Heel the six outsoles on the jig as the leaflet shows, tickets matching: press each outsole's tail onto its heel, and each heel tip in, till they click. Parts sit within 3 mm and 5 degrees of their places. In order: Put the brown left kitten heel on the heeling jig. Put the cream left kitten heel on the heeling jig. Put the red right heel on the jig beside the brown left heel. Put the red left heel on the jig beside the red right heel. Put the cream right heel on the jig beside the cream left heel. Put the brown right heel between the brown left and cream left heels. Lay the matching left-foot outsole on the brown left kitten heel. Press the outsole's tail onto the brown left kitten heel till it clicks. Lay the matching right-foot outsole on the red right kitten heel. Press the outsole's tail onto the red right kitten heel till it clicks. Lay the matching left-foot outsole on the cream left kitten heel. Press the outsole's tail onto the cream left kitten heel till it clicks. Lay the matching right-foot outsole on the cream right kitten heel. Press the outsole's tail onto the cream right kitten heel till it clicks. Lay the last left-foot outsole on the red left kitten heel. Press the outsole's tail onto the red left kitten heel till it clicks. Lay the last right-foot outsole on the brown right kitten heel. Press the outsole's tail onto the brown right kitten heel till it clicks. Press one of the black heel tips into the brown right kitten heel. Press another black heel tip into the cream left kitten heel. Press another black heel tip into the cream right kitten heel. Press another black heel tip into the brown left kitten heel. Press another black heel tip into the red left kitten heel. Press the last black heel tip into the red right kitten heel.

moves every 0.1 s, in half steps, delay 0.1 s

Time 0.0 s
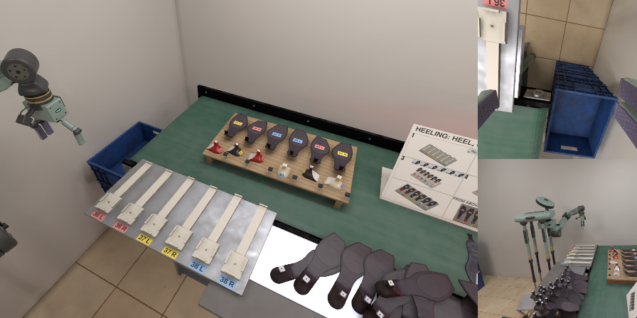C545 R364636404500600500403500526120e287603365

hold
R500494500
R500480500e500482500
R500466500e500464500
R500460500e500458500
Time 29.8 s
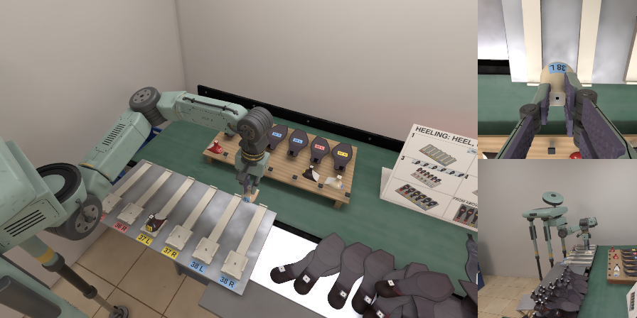C545 R511654371501600501409500541015e434610415

R435502417e494490500
R431504414
R432506418
R436512419498502501500
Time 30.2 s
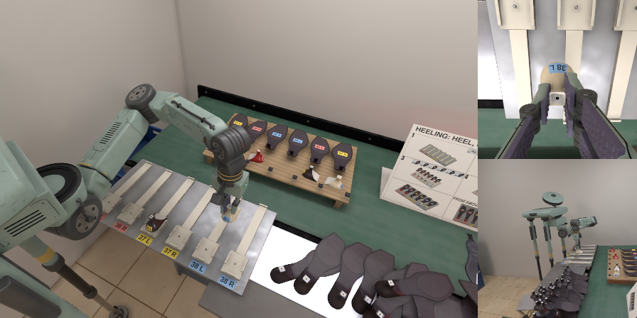C545 R498654355500600501409500542015e433608415

R441526425
R447540435e517498492
R467548458
R488548482
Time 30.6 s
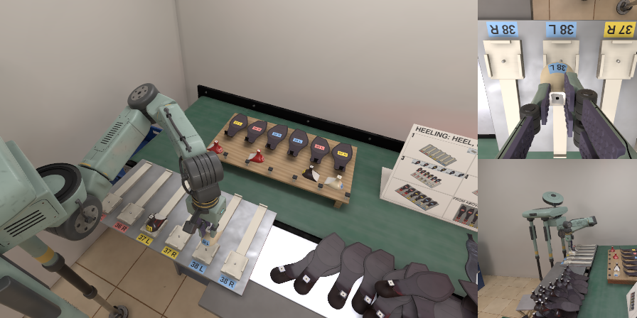C545 R483659337500600501409500542015e436606413

R499530496
R500510500
hold
hold
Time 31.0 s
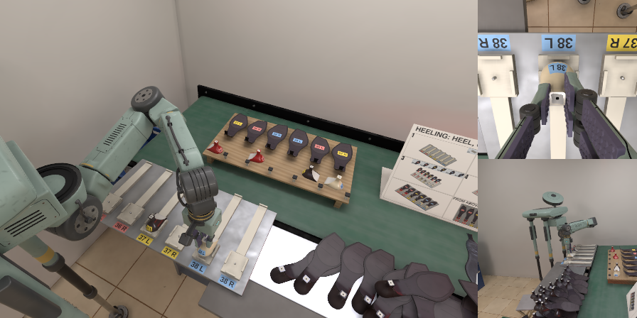C545 R482666335499600500409499542015e437609414

R501508504
R498516506501500498500
R499516504
R500514500
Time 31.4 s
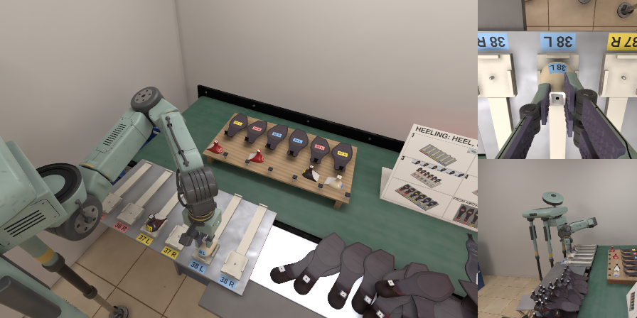C545 R482667336500600500409500542015e436610414

R500512500
R500512500
R500510500
R500510500
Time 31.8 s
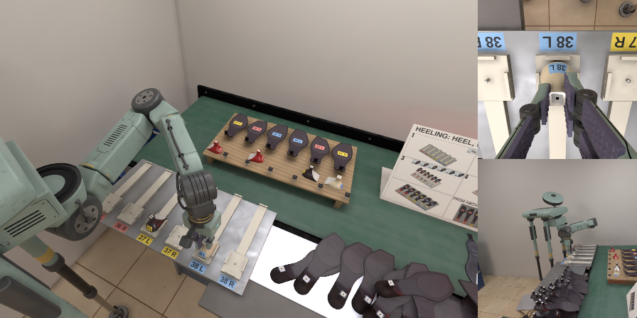C545 R482670336500600500409500542015e437611415

hold
hold
R500500500
hold
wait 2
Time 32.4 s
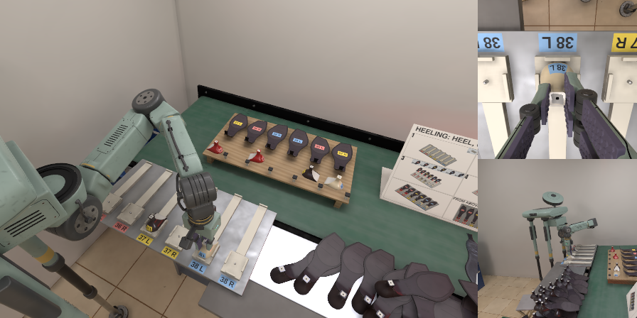C545 R481671336500600500409500542015e437611415

R500500500500500500514
hold
hold
hold
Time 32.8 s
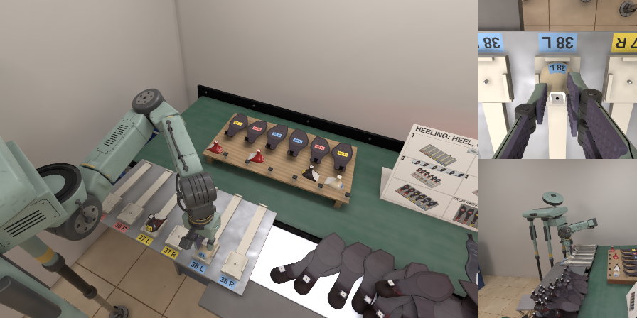C545 R481671336500600500409500542022e437611415

R502498501500500500503
R502480501
R501456502500498500500
R510448525500488500500
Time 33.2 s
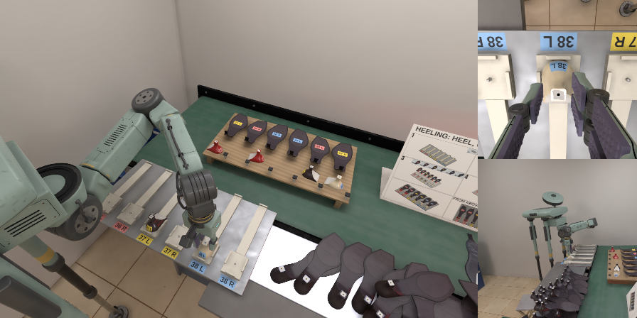C545 R482668336501600500409500542032e437611414

R523454554499474502500
R533470579499462502500
R540482593500454500500
R543492598500452500500e453494513
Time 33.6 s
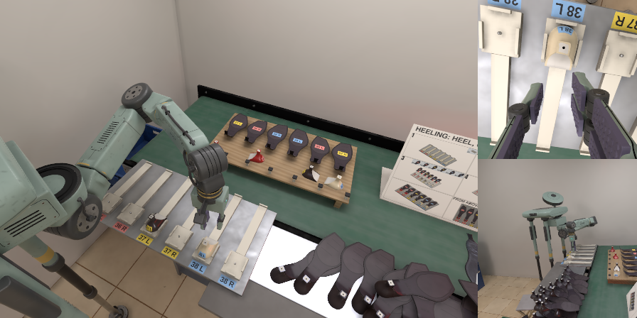C545 R486660346500600500403500526032e430608416

R545496598500452500500
R543500596502452499500
R541502595502452499500
R543500598502452499500e487496503
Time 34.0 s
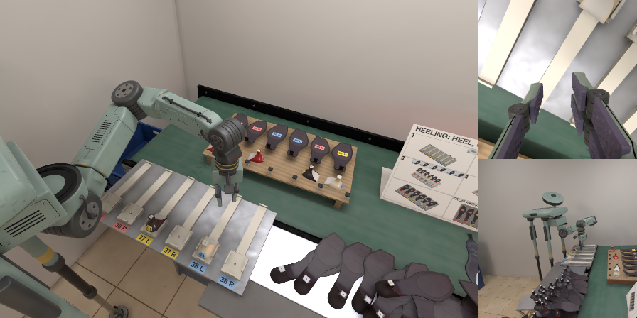C545 R497659370500600500401500485032e421608419

R544500600500450500500e494494500
R543500598500452500500e502496499
R543502596502454499500e509498496
R545502596502452499500e516500496
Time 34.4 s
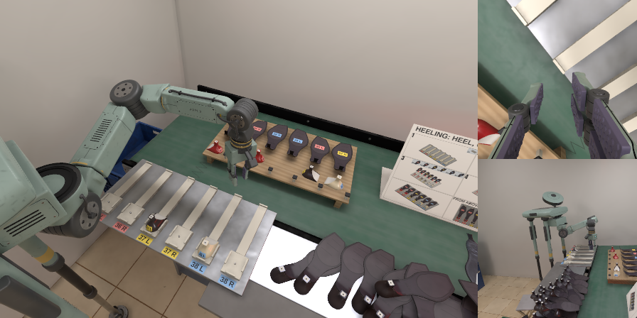C545 R506659392500600499414499450032e420607419

R544500594502452499500e520500495
R543500596502452499500e529502493
R543500596502452499500e535504491
R543502596502452499500e542506488
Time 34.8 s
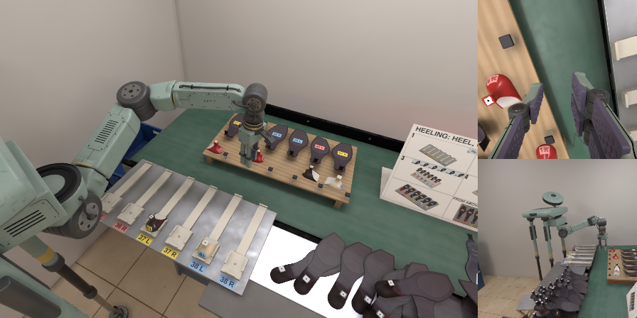C545 R516659414500600499438499422032e425608418

R544502594502454499500e549510486
R537504580502460499500e547510485
R528506559502470499500e538510487
R516504533502484499500e523504491
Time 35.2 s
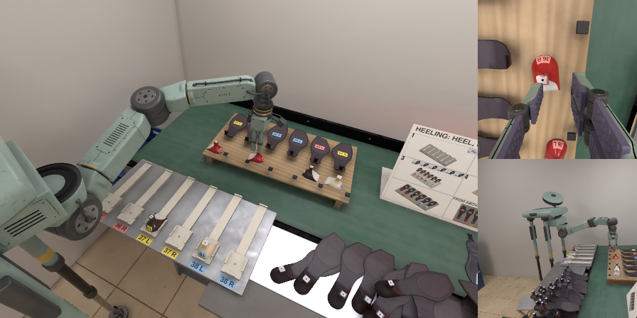C545 R524659433500600499466499406032e435610415

R508502510
hold
R501500498502500501500
R500500500
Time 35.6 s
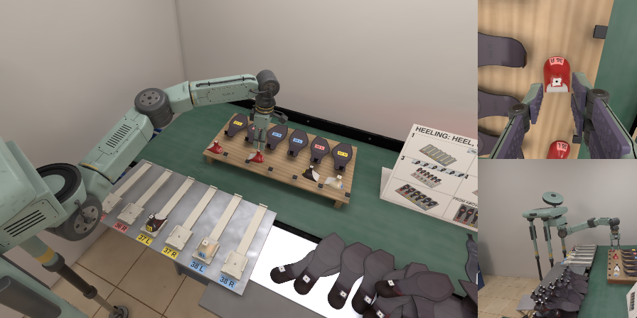C545 R525660435500600500470500404032e438610413

R500502500
R502518501500498500500
R500542500
R500548500500498500500
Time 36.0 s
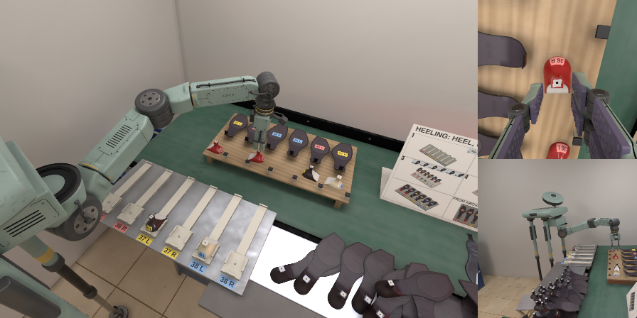C545 R525661436500600500471500404032e439611414

R500540500
R500526500
R500518500500500500475
R500512500
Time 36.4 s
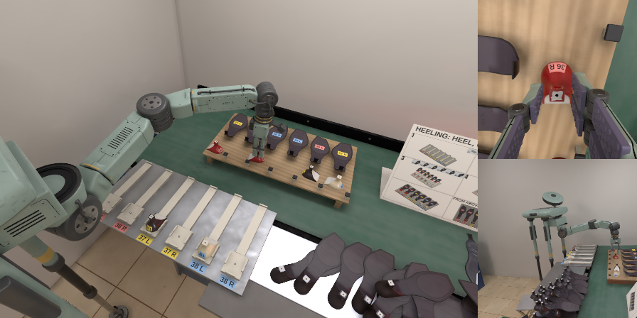C545 R526670436500600500472500404032e438615415

hold
hold
hold
R500470500
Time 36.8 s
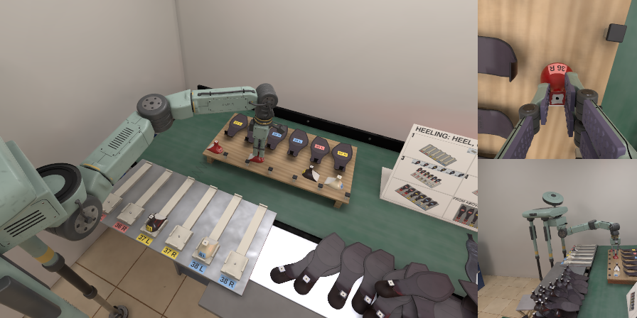C545 R526671436500600500472500404016e438616415

R498440499e501466490
R487428495500506500500e487460493
R470432488500514500500e470464503
R440452478500530500500e436468516
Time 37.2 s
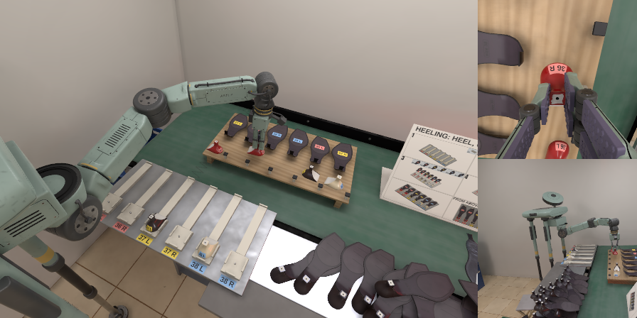C545 R523659435500600501469500405015e437611414

R411474469500544500500
R398490463498550501500
R398496461498550501500
R397500461498552501500e396500512
